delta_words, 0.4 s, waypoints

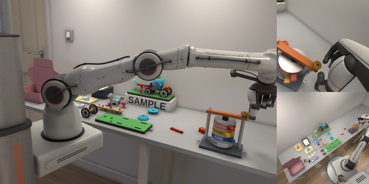R 498 358 915, 2 100 4, 44 -4 90, 18, tips 24 38 155, 25 93 155, 9 61 101, -14 58 86, -31 57 78. Base. Camera 532, 1 28 96, 100 -5 0

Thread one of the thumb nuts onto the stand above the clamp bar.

R left 21 down 1 away 17 tipaway 0 open 1t500500500i500501500m499501505r500499508l501499506
